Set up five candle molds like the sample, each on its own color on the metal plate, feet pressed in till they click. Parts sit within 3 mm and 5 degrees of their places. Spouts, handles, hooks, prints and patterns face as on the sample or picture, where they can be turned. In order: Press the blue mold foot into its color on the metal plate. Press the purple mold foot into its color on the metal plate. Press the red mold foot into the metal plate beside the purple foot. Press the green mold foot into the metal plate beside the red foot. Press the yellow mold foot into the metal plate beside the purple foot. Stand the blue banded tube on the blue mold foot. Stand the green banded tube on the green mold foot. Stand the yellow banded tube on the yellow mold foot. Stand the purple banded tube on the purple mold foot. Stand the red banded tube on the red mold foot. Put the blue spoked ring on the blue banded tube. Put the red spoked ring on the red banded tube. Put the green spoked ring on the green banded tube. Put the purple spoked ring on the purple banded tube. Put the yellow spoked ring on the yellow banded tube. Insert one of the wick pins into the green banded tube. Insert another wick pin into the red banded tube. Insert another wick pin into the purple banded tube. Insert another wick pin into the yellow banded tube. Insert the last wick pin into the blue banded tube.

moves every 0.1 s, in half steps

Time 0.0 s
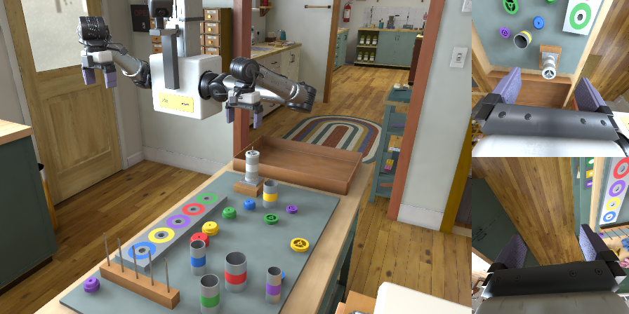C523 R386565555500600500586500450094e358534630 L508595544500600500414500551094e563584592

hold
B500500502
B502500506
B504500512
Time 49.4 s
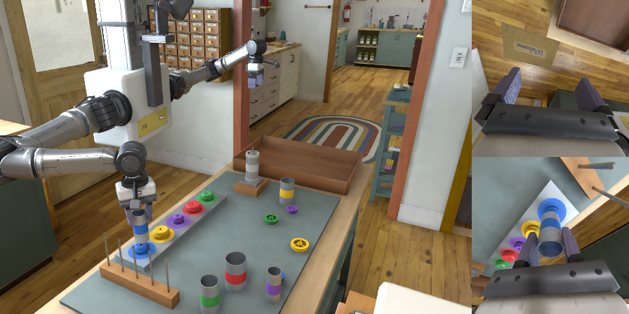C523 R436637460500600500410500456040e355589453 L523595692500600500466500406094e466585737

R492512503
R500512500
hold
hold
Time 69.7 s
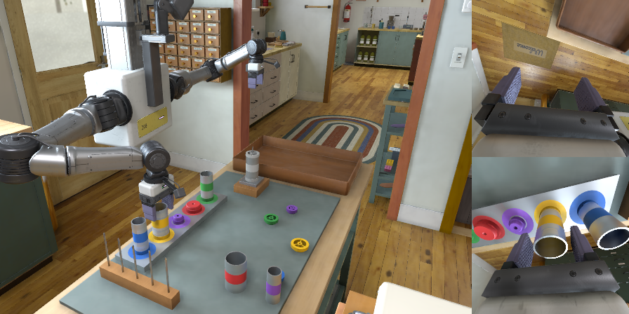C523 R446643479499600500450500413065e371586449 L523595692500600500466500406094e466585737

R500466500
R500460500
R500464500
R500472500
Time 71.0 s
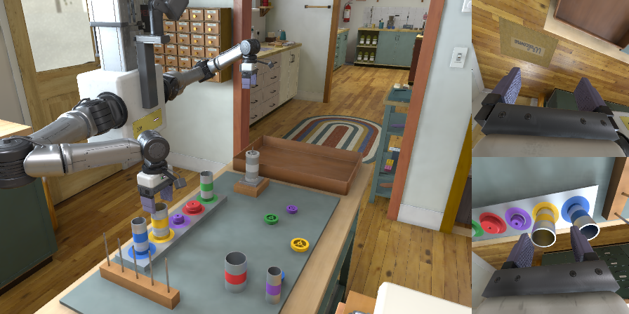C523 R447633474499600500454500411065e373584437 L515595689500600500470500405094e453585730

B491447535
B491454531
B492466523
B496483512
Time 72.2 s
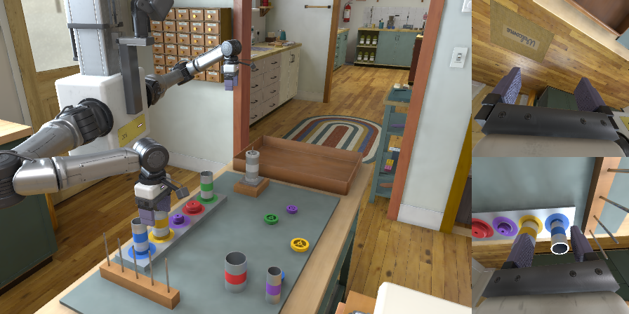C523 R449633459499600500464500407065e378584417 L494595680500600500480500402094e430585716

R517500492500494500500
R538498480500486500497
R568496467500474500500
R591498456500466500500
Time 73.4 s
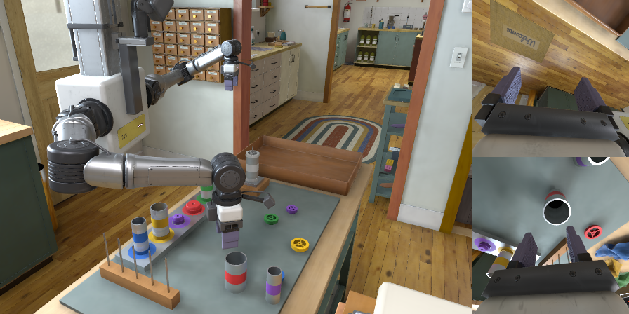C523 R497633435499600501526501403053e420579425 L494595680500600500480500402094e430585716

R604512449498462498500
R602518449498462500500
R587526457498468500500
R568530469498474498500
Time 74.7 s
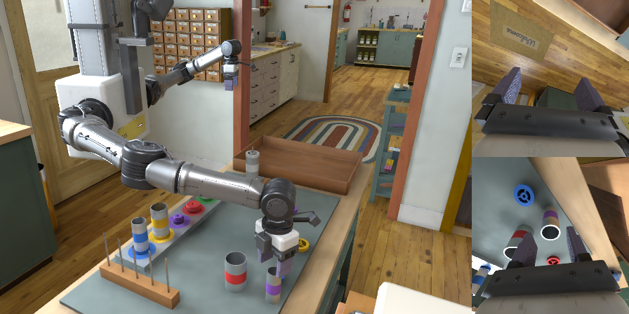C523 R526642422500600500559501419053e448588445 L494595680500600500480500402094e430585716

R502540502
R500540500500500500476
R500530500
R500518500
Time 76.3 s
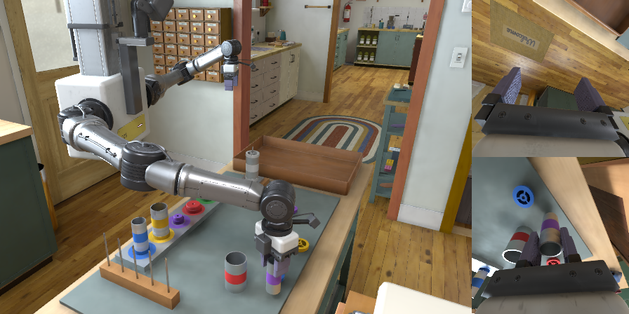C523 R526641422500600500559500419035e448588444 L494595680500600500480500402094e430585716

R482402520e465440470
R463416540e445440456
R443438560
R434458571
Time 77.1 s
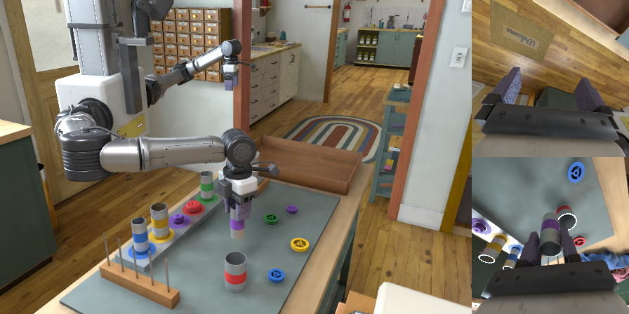C523 R502622448501600499559499419035e424574428 L494595680500600500480500402094e430585716

R424502582
R426506582e465496486
R426510582
R424512584
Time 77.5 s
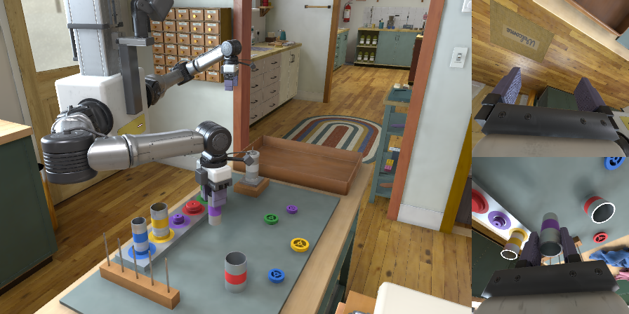C523 R486623465500600499559499419035e416574424 L494595680500600500480500402094e430585716

R424516584
R426520582
R427524580
R427526580e509500505
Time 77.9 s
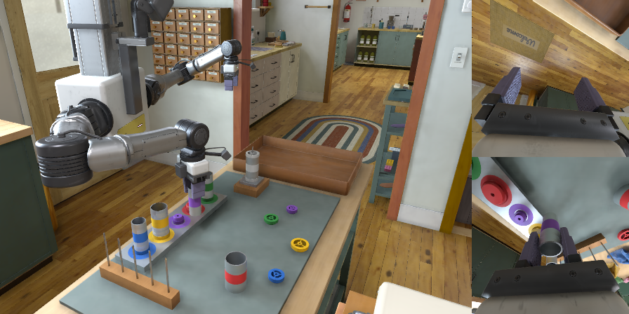C523 R472627480500600499559499419035e413575423 L494595680500600500480500402094e430585716

R429530581e517502506
R433534577e525504509
R445538562
R461538544
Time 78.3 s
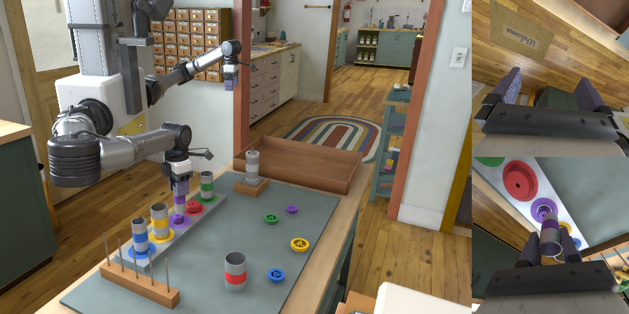C523 R457635496500600500559500419035e418576425 L494595680500600500480500402094e430585716

R479530524
R491522509
R498512502
R500506500
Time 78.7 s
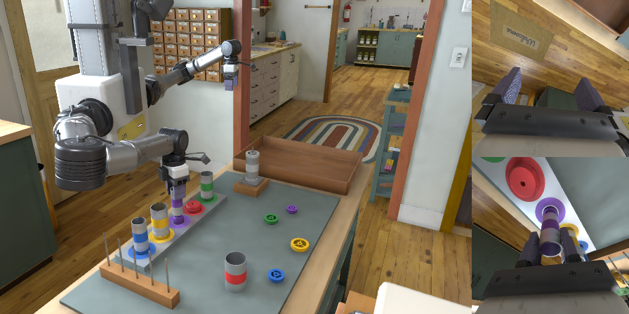C523 R455639498500600500559500419035e420578426 L494595680500600500480500402094e430585716

hold
hold
hold
R500506498
R500512498
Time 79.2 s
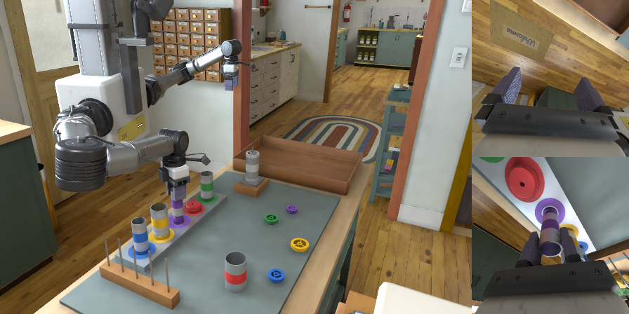C523 R456639498500600500559500419035e420579426 L494595680500600500480500402094e430585716

R500516500
R500516500
R500516500
R500518500
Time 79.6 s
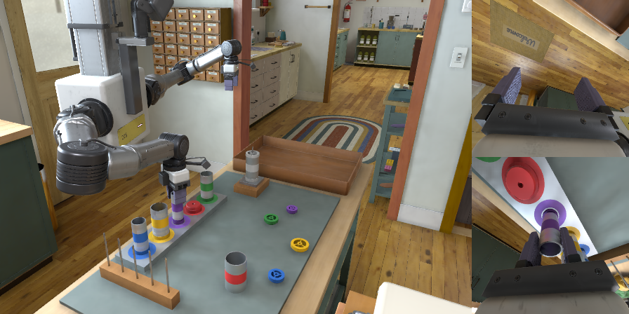C523 R456643498500600500559500419035e421580426 L494595680500600500480500402094e430585716

R500520500
R498518500
R498516498
hold
hold
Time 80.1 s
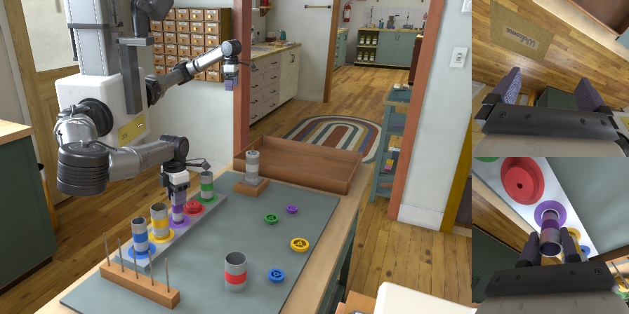C523 R456644498500600500559500419035e421581426 L494595680500600500480500402094e430585716

R500508498
R500502498498500500515
R500500498
hold
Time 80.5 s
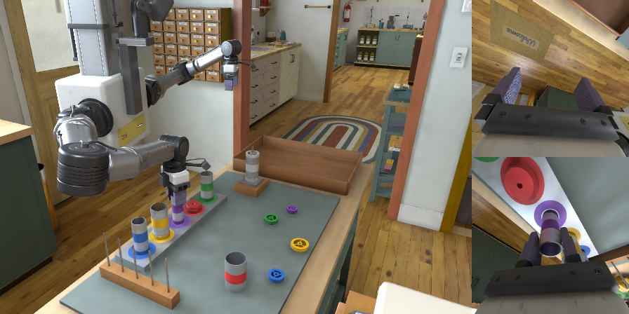C523 R456644498500600500559500419035e421581426 L494595680500600500480500402094e430585716

hold
hold
R500500500
R500496502
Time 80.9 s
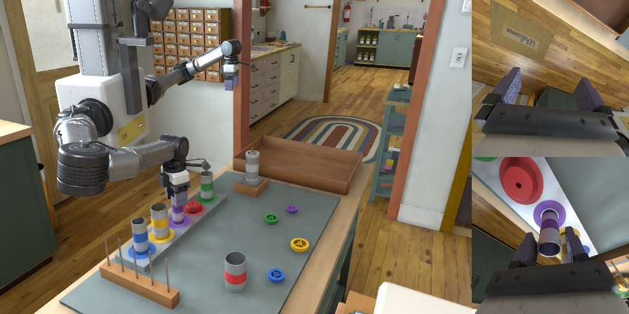C523 R456644498500600500559500419050e421581426 L494595680500600500480500402094e430585716

R500482500
R502462498e494476499
R509434489e483464494
R519418474500500500504e471462491
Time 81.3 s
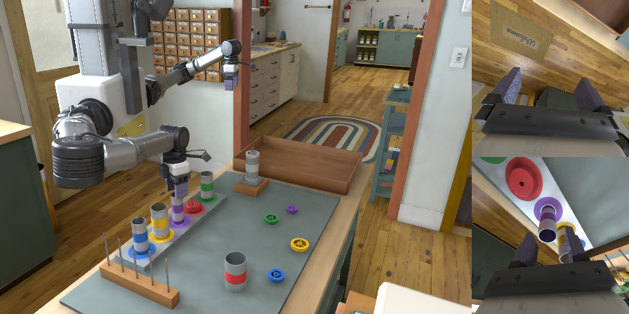C523 R457633496500600500559499419050e419577425 L494595680500600500480500402094e430585716

R536436448e461476488
R553464425500500500514e459494485
R564486411e467506488
R567498407500500500518e477508491
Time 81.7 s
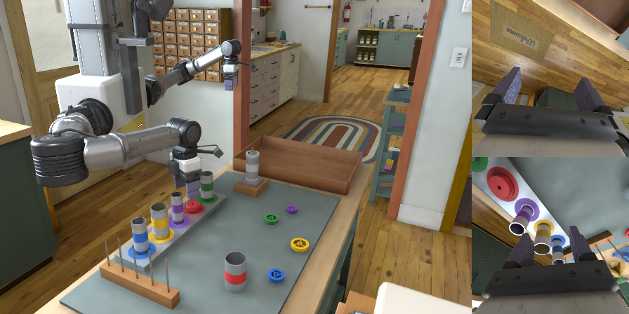C523 R468626481500600500559500419067e412574423 L494595680500600500480500402094e430585716

R564508409
R564514409
R566518409
R566520409
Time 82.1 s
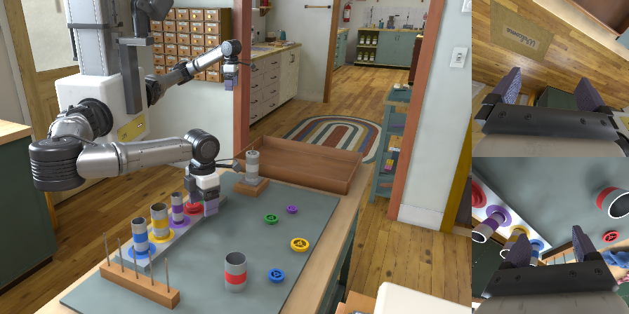C523 R482629461500600500559500419071e410577422 L494595680500600500480500402094e430585716

R566524409
R564526409
R564530411e535506512
R564534415e539508514
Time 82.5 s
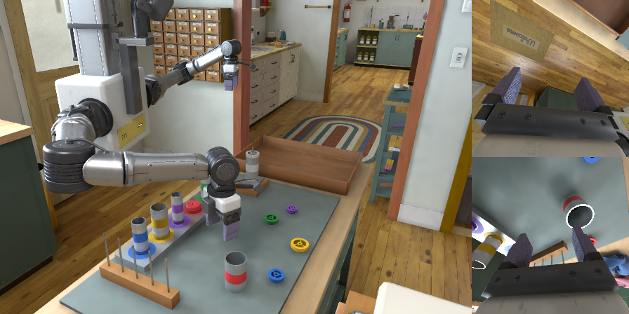C523 R494633445500600500559500419071e415579424 L494595680500600500480500402094e430585716

R554536428e542508517
R540536446e535512514
R524528468
R509522487
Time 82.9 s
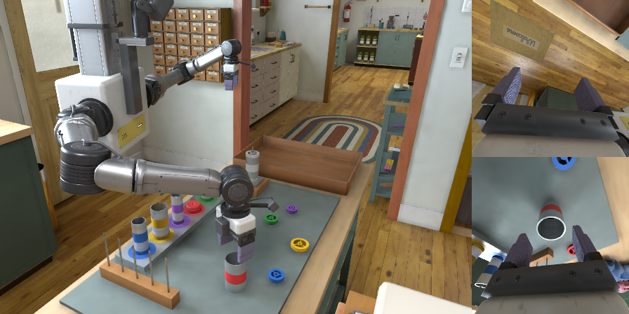C523 R503640433500600500559500419071e422581426 L494595680500600500480500402094e430584716

R504516496
R502508500
hold
hold
hold
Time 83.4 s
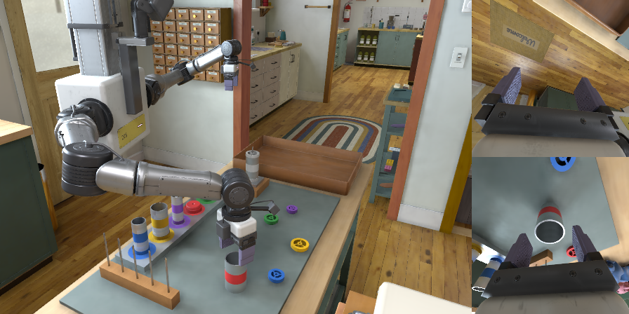C523 R503642432500600500559500419071e423581427 L494595680500600500480500402094e430585716

R500514500
R500530502
R498540502
R500540502500500500478
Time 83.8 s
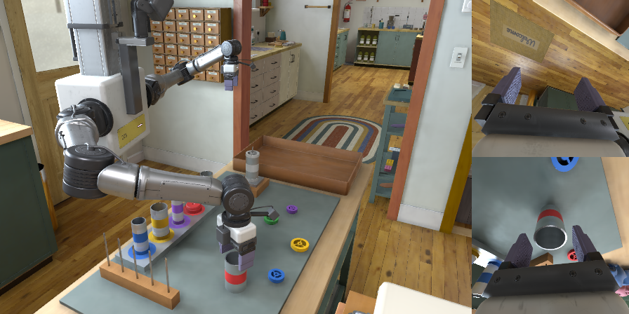C523 R503647433500600500559500419071e423584427 L494595680500600500480500402094e430585716

R500530500
R500518500
hold
hold
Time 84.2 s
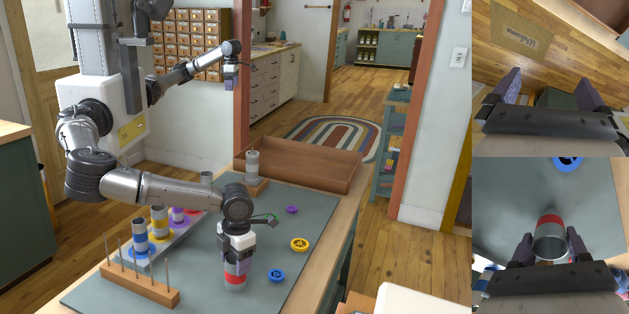C523 R503651433500600500559500419054e424585427 L494595680500600500480500402094e430585716

hold
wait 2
R500482500
R497462508
R484450538
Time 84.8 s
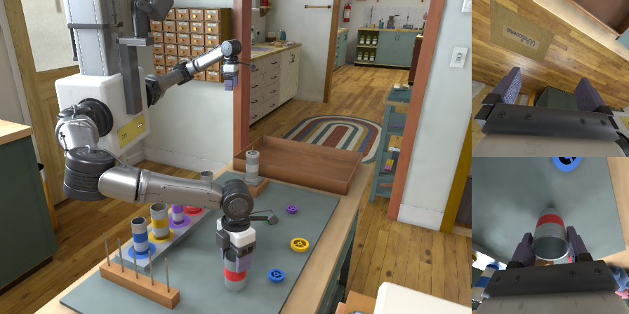C523 R503648433500600500559500419054e423584427 L494595680500600500480500402094e430585716

R470452573
R459462596
R456472602e483480494
R454478606
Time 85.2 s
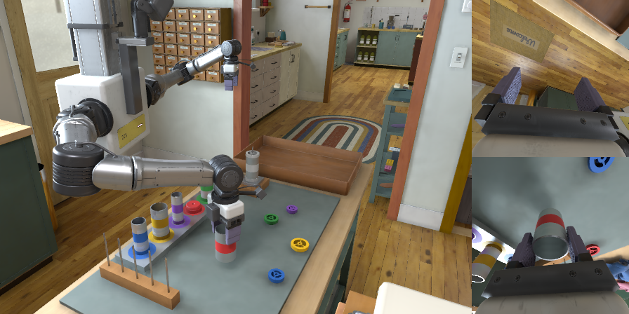C523 R496640448501600499559499419054e419580425 L494595680500600500480500402094e430585716

R454482606
R454486608
R456488608
R456488608
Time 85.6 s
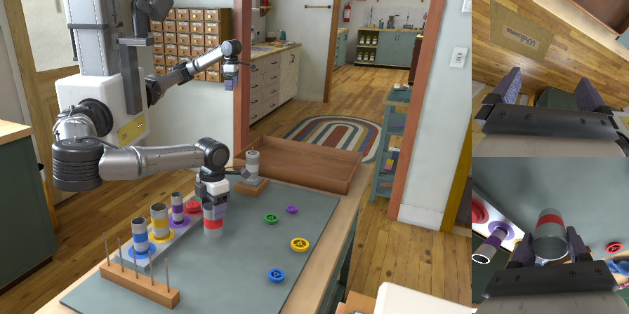C523 R485636473501600499559499419054e420578426 L494595680500600500480500402094e430585716

R454490608e534484518
R454492608e540484521
R454494608e549484528
R454498608502502502500
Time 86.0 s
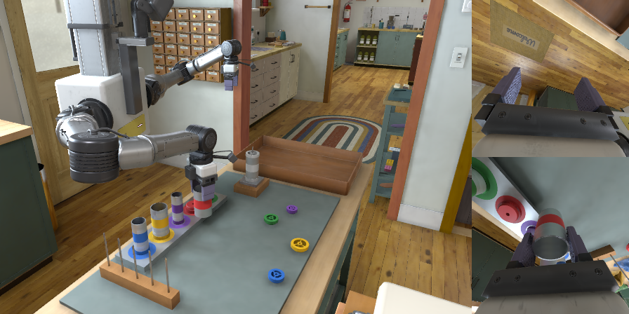C523 R475635495501600499559499419054e428575430 L494595680500600500480500402094e430585716

R456502606
R462506592
R470510573
R481514544
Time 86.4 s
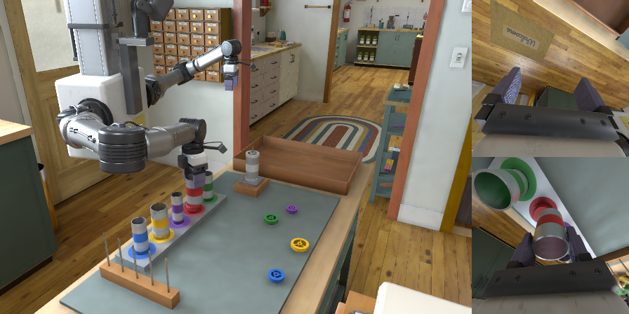C523 R467636514500600500558500419054e441575439 L494595680500600500480500402094e430585716

R492516519
R498512504
R500506500
R500502500
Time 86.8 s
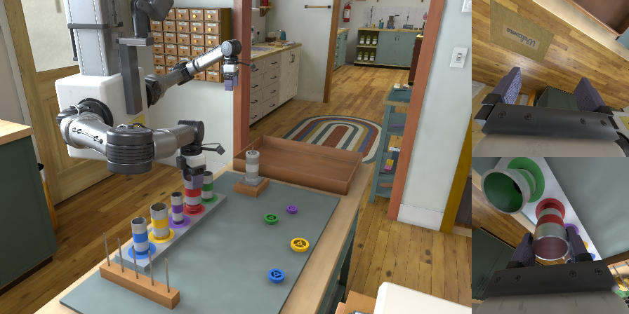C523 R466638517500600500558500419054e443576440 L494595680500600500480500402094e430585716

hold
hold
R500506500
R500514500
R498518500
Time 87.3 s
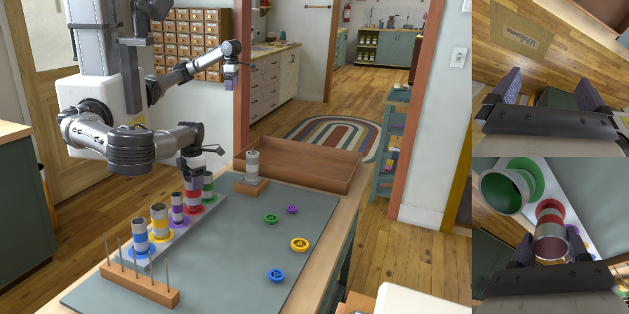C523 R466640517500600500558500419054e443577440 L494595680500600500480500402094e430585716

R498516500
R500516500e502502500
R502516500
R500518500
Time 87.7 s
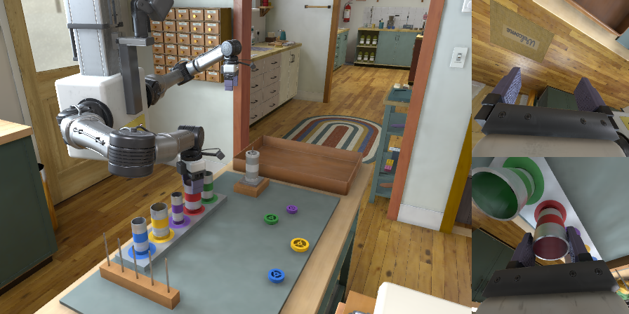C523 R466643517500600500558500419054e443578441 L494595680500600500480500402094e430585716

R498520500
hold
R500516500
hold
hold
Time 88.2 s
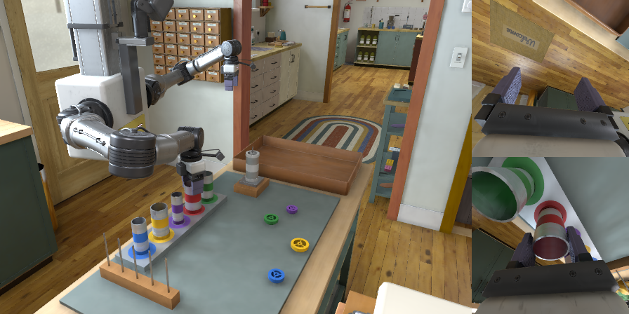C523 R466644517500600500558500419054e444579441 L494595680500600500480500402094e430585716

R500508500
R500502500500500500515
R500500500
hold
hold
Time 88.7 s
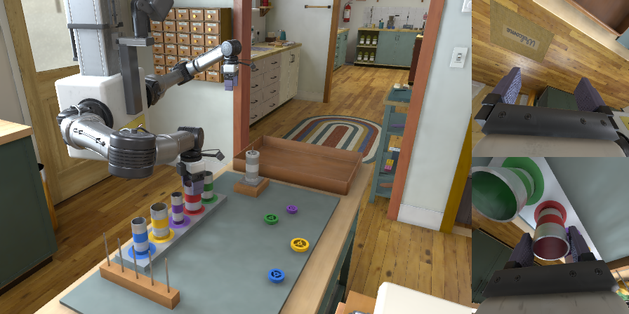C523 R466644517500600500558500419059e443579441 L494595680500600500480500402094e430585716

hold
hold
R500496500
R500480500
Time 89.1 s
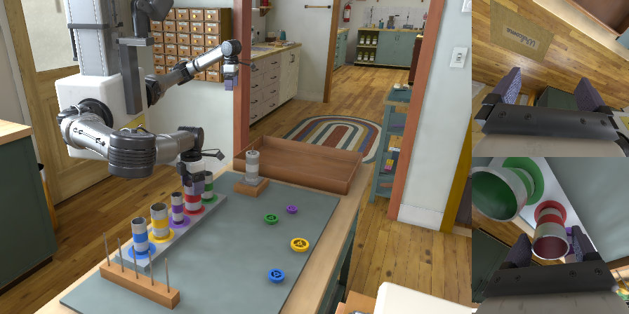C523 R466643517500600500558500419069e443579441 L494595680500600500480500402094e430585716

R502462498
R511438489
R521426474
R542444446e461472473
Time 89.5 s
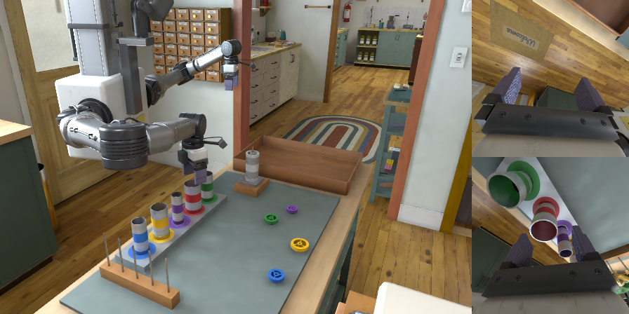C523 R469630513500600500558500419069e440573439 L494595680500600500480500402094e430585716

R561474424500500500496e459490471
R570500413e465508474
R572510413500500500493e472514479
R570518413e481516486
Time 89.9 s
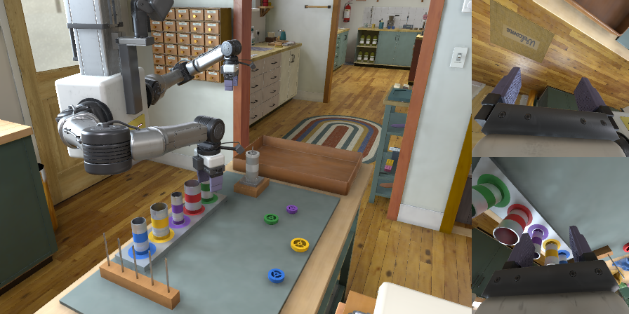C523 R484630495500600500558501419062e433573433 L494595680500600500480500402094e430585716

R570520415
R570526415
R570528415
R570530415
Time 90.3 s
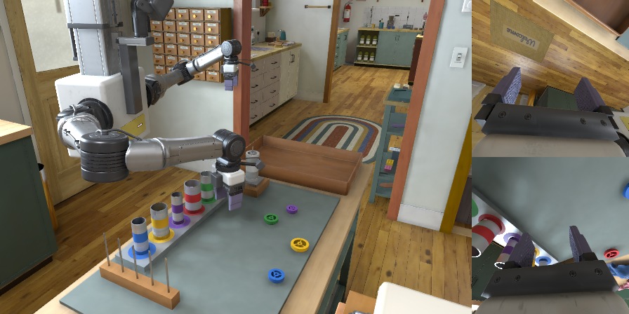C523 R498635477499600501558501419062e431577432 L494595680500600500480500402094e430585716

R570532415
R570536417
R569538419
R567540419e532520522
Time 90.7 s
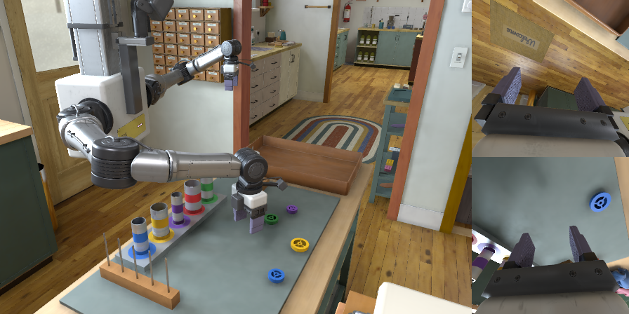C523 R513642460500600501558501419062e436581434 L494595680500600500480500402094e430585716

R567544419498498498500e541522529
R567548421
R563552424
R553550439
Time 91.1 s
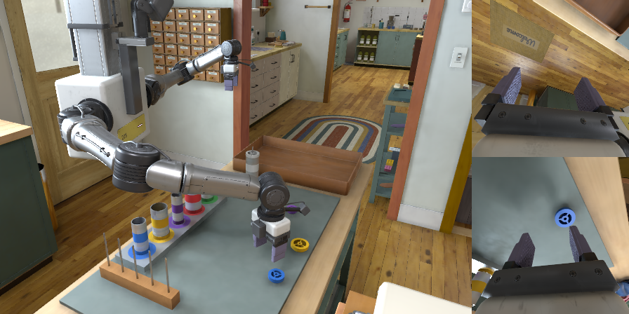C523 R526651444500600501559500419062e445587441 L494595680500600500480500402094e430585716

R539548456
R521538478
R509526493
R504514500
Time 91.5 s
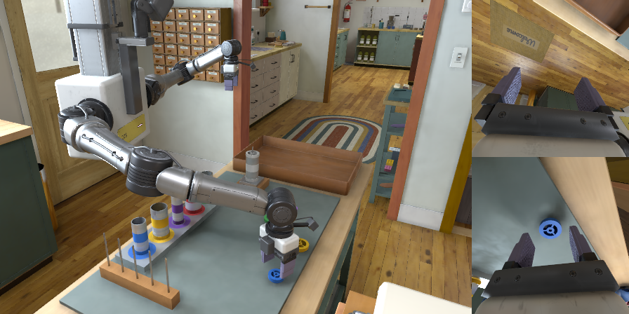C523 R530658439500600500559500419062e451593447 L494595680500600500480500402094e430585716

R502508502500500500500
R500504502
hold
hold
R500512500
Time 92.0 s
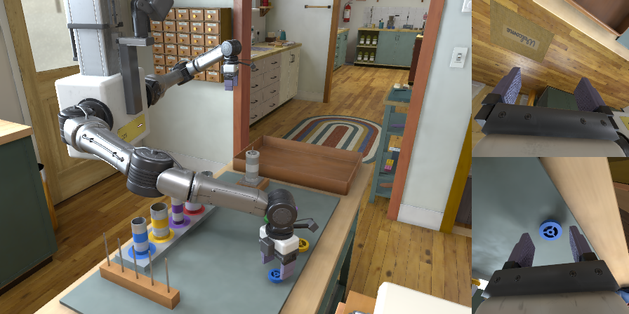C523 R530659439500600500559500419062e451594448 L494595680500600500480500402094e430585716

R500522500
R500530502
R500530500500500500475
R500526500
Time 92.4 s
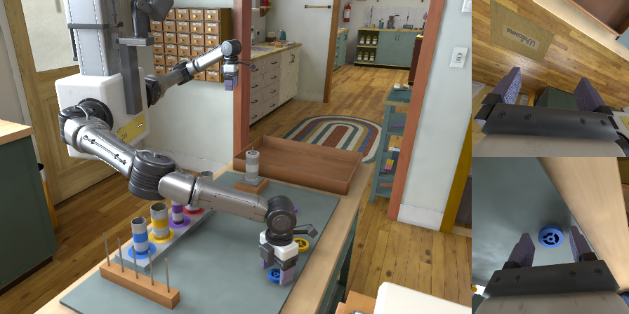C523 R530664439500600500559500419062e452597449 L494595680500600500480500402094e430585716

R500514500
R500506500
hold
hold
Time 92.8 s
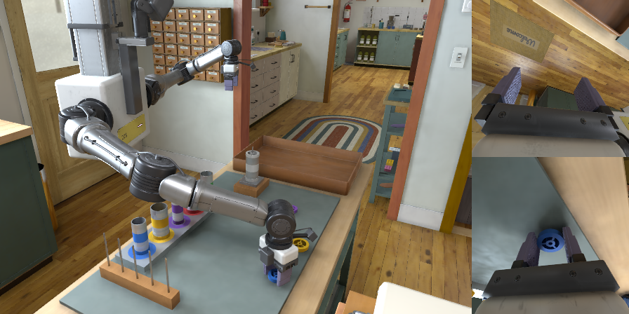C523 R530666439500600500559500419042e452598449 L494595680500600500480500402094e430585716

hold
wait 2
R498482500
R494464501
R467446506
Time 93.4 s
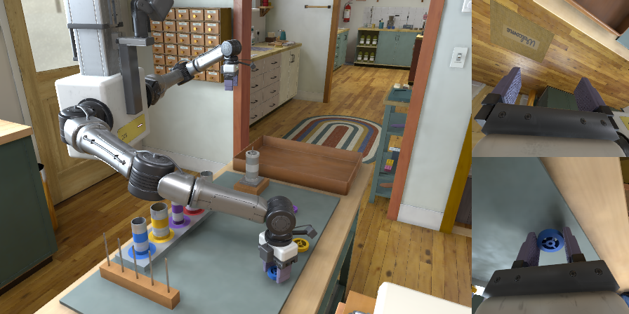C523 R529663440500600500559500419042e451596448 L494595680500600500480500402094e430585716

R432442515
R407446520
R399452523
R397458525e410464442 Le500500500
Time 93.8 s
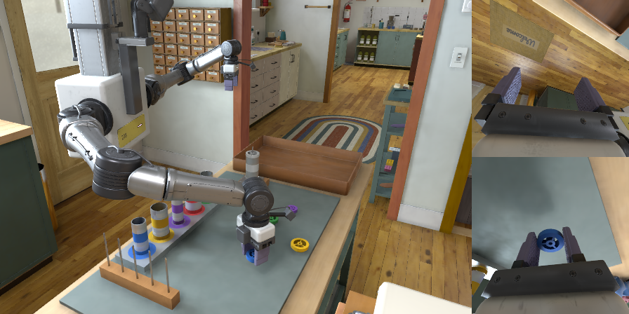C523 R513651443501600500559499419042e434587433 L494595680500600500480500402094e430585716

R397462525
R394464527
R394464527
R395466525500502502500
